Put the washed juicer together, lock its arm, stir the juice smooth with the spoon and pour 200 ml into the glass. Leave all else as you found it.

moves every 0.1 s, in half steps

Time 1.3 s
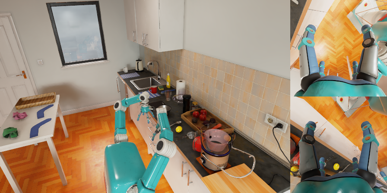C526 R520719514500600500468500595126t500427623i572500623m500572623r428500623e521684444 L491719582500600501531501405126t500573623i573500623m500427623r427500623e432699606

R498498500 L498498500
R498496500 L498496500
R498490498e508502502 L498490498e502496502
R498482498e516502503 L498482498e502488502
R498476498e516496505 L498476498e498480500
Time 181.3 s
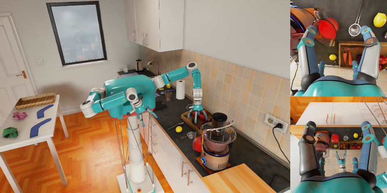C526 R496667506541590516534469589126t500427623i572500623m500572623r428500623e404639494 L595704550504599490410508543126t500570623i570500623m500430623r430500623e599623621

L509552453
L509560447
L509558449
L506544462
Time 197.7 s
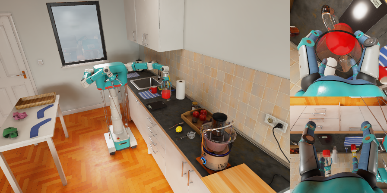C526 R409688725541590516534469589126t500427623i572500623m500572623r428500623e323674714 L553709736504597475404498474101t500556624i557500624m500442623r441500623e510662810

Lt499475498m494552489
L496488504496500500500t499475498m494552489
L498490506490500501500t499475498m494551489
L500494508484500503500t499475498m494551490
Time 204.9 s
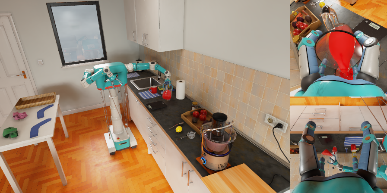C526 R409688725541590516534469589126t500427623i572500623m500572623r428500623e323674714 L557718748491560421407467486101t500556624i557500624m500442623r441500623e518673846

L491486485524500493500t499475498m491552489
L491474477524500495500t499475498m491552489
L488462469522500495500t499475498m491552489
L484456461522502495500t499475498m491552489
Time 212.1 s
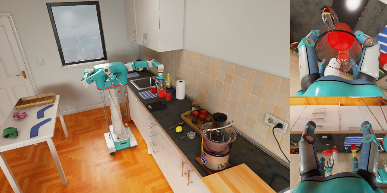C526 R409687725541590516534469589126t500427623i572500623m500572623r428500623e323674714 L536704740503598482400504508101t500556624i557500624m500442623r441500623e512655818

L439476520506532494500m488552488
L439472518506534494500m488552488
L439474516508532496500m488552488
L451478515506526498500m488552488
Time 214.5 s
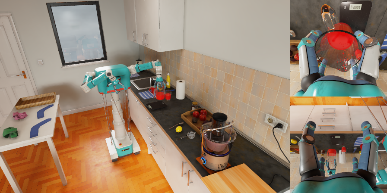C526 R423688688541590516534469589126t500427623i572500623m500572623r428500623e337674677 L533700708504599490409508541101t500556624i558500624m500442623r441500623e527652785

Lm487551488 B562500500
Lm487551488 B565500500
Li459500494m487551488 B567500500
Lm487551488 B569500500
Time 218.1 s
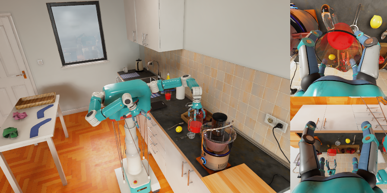C526 R484688532541590516534469589126t500427623i572500623m500572623r428500623e398674521 L594700552504599490409508542101t500556624i558500624m500442623r441500623e588652629

Lm487551489
L498494500m487551489
L498510492m487551489
L497530482m487551489
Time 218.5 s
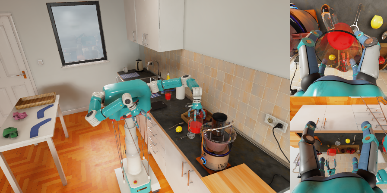C526 R484688532541590516534469589126t500427623i572500623m500572623r428500623e398674521 L594702551504599490409508542101t500556624i558500624m500442624r441500623e588652628

L496550472m487551489
L498562466i459501494m487551489
L498566470t500474498i459501494m487551489
L501562476i459501494m487551489
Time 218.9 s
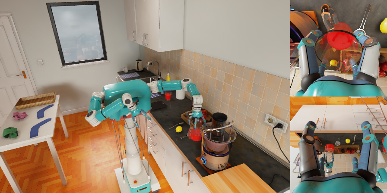C526 R484688532541590516534469589126t500427623i572500623m500572623r428500623e398674521 L594716543504599491409508542101t500556624i558500624m500442624r441500623e587659620

L501558482i459501494m487551489
L503550484i459501494m487551489
L507536478m487551489
L510518469i459501494m487551489
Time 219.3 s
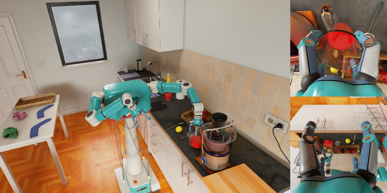C526 R484688532541590516534469589126t500427623i572500623m500572623r428500623e398674521 L595729538504599491410508542101t500556624i558500624m500442624r441500623e585666614

L512502463i459501494m487551489
L512496465m487551489r554501489
L508492471i459501494m487551489r554501489
L505490482i458501494m487551489r554501489
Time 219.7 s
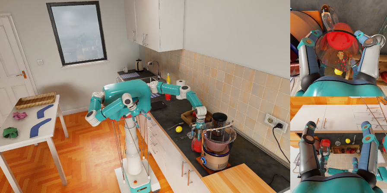C526 R484688532541590516534469589126t500427623i572500623m500572623r428500623e398674521 L598732530504599491410508542101t500556624i558500624m500442624r441500624e580670605

Li458501494m487551489
Li458501494m487551488r554501488
Li458501494m487551488
Li458501494m487551489
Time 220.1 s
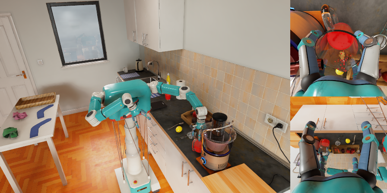C526 R484688532541590516534469589126t500427623i572500623m500572623r428500623e398674521 L599731529504599490410508542101t500556624i558500624m500442623r441500624e579670604

Li458501494m488551489
Li458501494m488551489
L498490504i458501494m488551489
Li458501494m488551489
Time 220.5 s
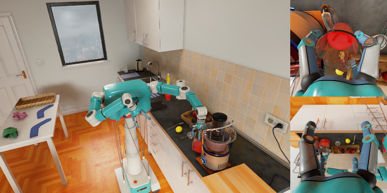C526 R484688532541590516534469589126t500427623i572500623m500572623r428500623e398674521 L599731529504599490410508542101t500556624i558500624m500442624r441500624e579670604

L498490504i458501494m488551489
Li458501494m488551489
Li458501494m488551489r554501489
Li458501494m488551489r554501489
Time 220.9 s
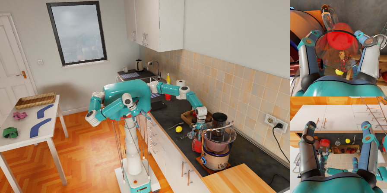C526 R484688532541590516534469589126t500427623i572500623m500572623r428500623e398674521 L599732529504599490410508542101t500556624i558500624m500442624r441500624e579670604

L498490502i458501494m488551489
L498492502i458501494m488551489
L498496502i458501494m488551489
L498498502i458501494m488551489
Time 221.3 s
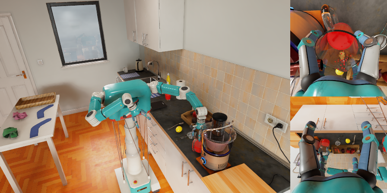C526 R484688532541590516534469589126t500427623i572500623m500572623r428500623e398674521 L599732529504599490410508542101t500556624i558500624m500442624r441500624e579670604

L498502504i458501494m488551489r554501489
L498506504500500502500i458501494m488551489r554501489
L498490504i458501494m488551489r554501489
L498490506500500500500i458501494m488551489r554501489
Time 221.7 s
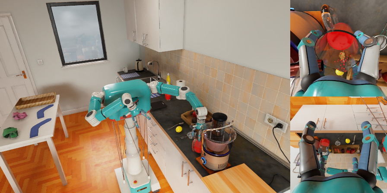C526 R484688532541590516534469589126t500427623i572500623m500572623r428500623e398674521 L599732529504599491410507542101t500556624i558500624m500442623r441500624e579670604

Li458501494m488551489
Li458501494m488551489r554501489
Li458501494m488551489r554501489
Li458501494m488551489r554501489
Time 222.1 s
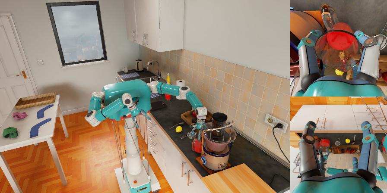C526 R484688532541590516534469589126t500427623i572500623m500572623r428500623e398674521 L599732529504599490410508542101t500556624i558500624m500442624r441500624e579670604

L500496502t500487500i478500500m495529499r529500499
Lt500499500i500500501m500500501r500500501
Lt500501500i501500500m500499500r499500500
Lt500503500i502500500m500498500r498500500
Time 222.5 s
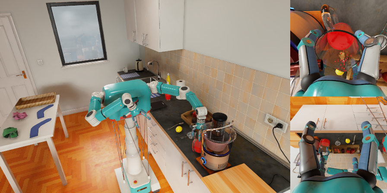C526 R484688532541590516534469589126t500427623i572500623m500572623r428500623e398674521 L599732529504599490410508542105t500558624i560500624m500440624r439500624e579670604

L500498504t500503500i503500500m500497500r497500500
Lt500510500i508500500m500492500r492500500
Lt500510500i511500500m500492500r492500500
Lt500507499i507500499
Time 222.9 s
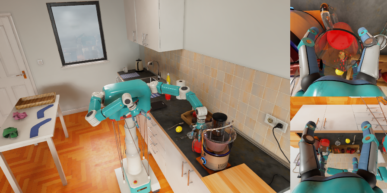C526 R484688532541590516534469589126t500427623i572500623m500572623r428500623e398674521 L599732530504599490410508542122t500567624i569500624m500432624r432500624e579670604

Li501500499
hold
L498490502
L498480504
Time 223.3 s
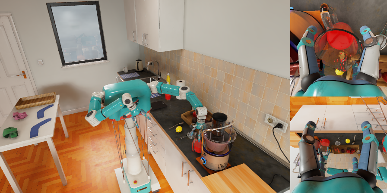C526 R484688532541590516534469589126t500427623i572500623m500572623r428500623e398674521 L599732530504599490410508542126t500569623i570500623m500430624r430500624e579670604

L498466504
L498452506
L495440514
L490430529
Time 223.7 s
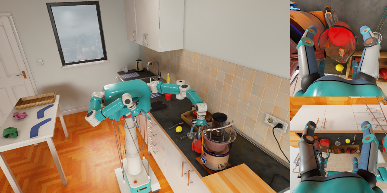C526 R484688532541590516534469589126t500427623i572500623m500572623r428500623e398674521 L598722531504599490409508542126t500569623i570500623m500430624r430500624e580665607

L486426539
L485424545
L481426549
L479428551
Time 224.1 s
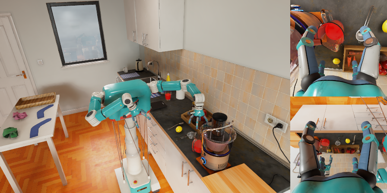C526 R484688532541590516534469589126t500427623i572500623m500572623r428500623e398674521 L595707540504599490409508542126t500569623i570500623m500430624r430500624e585657617

L479428555502502502500
L480430559
L481438553500500500500
L484454541
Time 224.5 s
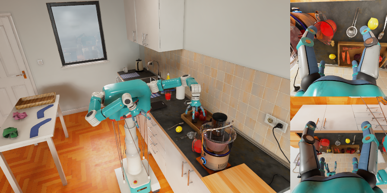C526 R484688532541590516534469589126t500427623i572500623m500572623r428500623e398674521 L590693552504599490410508542126t500570623i570500623m500430624r430500624e587650628

L490472527
L497488512
hold
hold
